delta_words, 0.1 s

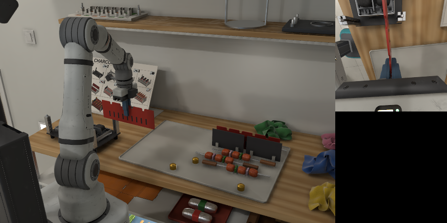R -189 608 1327, 1 100 -1, 51 1 86, 3. Base. Camera 1638, -1 42 91, 100 3 0

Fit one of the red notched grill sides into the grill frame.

R left 47 up 10 away 35 tipaway 1 close 2 B500500500
